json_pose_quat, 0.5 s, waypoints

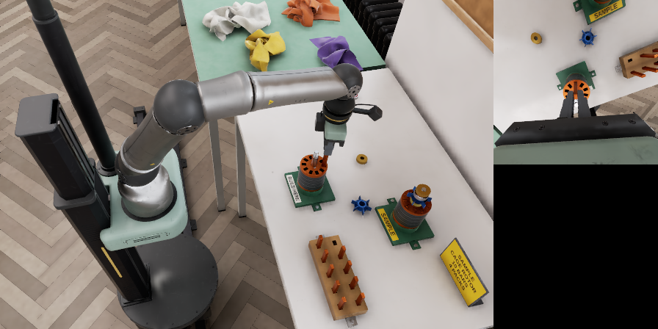R 534 -100 185, 0 0 -100, -33 -94 0, 7. Base. Camera 176 -701 976, 14 60 -79, 97 -23 0
{"arm": {"position": [0.534, -0.100, 0.185], "rotation": [0.002, 0.986, -0.168, 0.000], "gripper": 0.007}, "base": [0.000, 0.000, 0.000]}

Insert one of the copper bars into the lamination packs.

{"arm": {"position": [0.534, -0.100, 0.142], "rotation": [0.001, 0.986, -0.168, 0.000], "gripper": 0.000}}
